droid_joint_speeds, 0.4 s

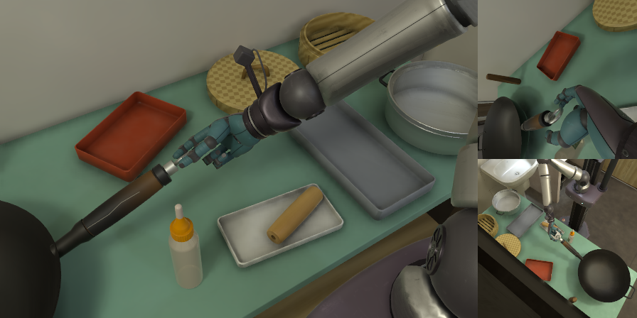R joints 51 59 49 116 53 9 -17, 509 111 1044, -2 94 -33, 73 -22 -65, 56, tips 15 12 124, 24 83 125, 6 83 125, -10 40 66, -22 39 60. Torso joints 839. Base. Camera 13 307 1620, 57 -36 -74, -52 -85 1

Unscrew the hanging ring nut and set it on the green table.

[-1.12, -0.33, -1.19, -0.49, -0.70, 1.20, 2.40, 0.42, 0.000, 0.000, 0.000, 0.000, 0.000, 0.000, 0.000, 0.000, 0.000, 0.000, 0.000, 0.000, 0.000, 0.000, 0.000, 0.000, 0.000, 0.000, 0.000]
